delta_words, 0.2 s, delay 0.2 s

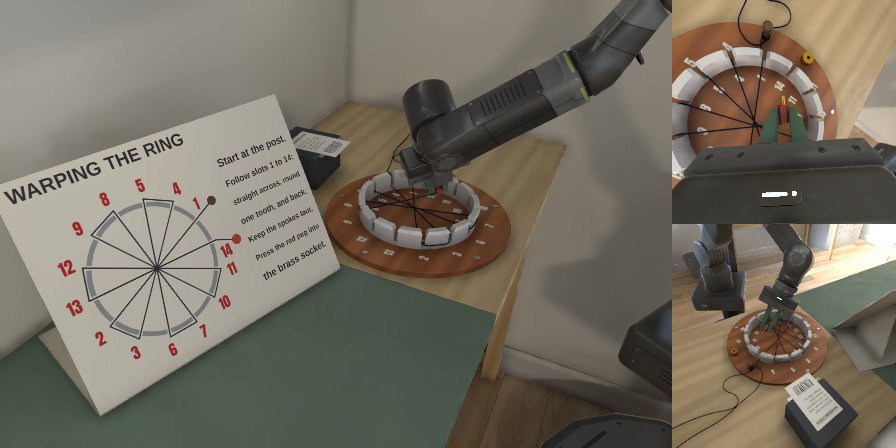R 192 533 918, 21 86 47, 94 -31 16, 15. Camera 598, 1 56 83, 100 -1 0

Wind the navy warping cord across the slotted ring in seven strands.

R right 41 up 7 away 8 tipnear 1 tipright 1 close 15
